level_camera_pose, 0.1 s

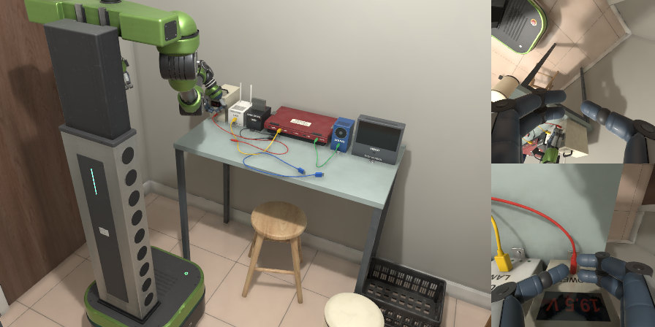R -139 941 1982, 1 100 6, -95 0 31, 9, tips 0 -14 128, 12 13 131, -12 13 132. L -550 803 1960, 30 95 6, -20 0 98, 18, tips 0 18 129, 12 -17 130, -12 -17 130. Base. Camera 1003, 1 53 85, 100 -2 0
R465735746501600506405500531009t500500500i500500500m500500500 L362701740530595506480500598018t500500500i500500500m500500500 B500500500

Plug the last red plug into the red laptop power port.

R470731738500600506400500501016t500497501i500504500m500504499
